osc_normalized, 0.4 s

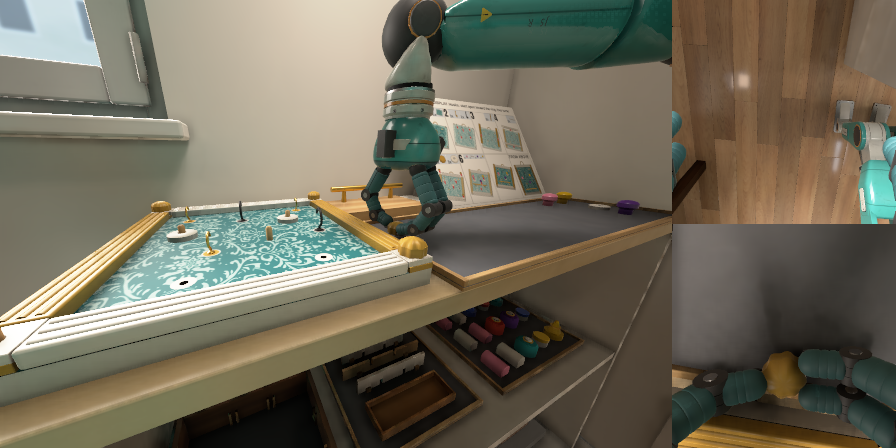R 427 -237 818, 0 0 -100, -96 -27 0, 18, tips 0 -19 129, 12 16 130, -12 16 131. L 330 396 954, -2 8 -100, 2 -100 -8, 126, tips 0 75 145, 12 -74 147, -12 -74 147. Base. Head -23 17. Camera 178 -36 923, 88 -37 -30, -39 -92 0

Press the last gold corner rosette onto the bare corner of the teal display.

[-0.089, 0.381, 0.239, -0.002, -0.001, -0.186, 0.96, 0.000, 0.000, 0.000, 0.000, 0.000, 0.000, 0.000, 0.000, 0.000, 0.000, 0.000, 0.000, 0.000, 0.000, 0.000, -1.00, 0.000, 0.000, 0.000, 0.000, 0.000, 0.000, 0.000, 0.000, 0.000, 0.000, 0.000, 0.000, 0.000, 0.000]
